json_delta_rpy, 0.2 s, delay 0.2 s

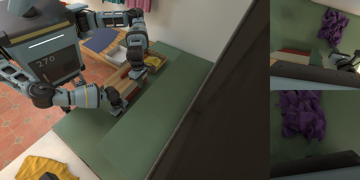R 556 118 46, 41 6 -91, 14 -99 0, 0. L 530 271 223, 21 2 -98, 14 -99 1, 0. Base. Camera 872 -122 817, -44 45 -78, 70 71 1

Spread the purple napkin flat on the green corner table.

{"right": {"position": {"x": 0.9, "y": 1.4, "z": -7.6}}}
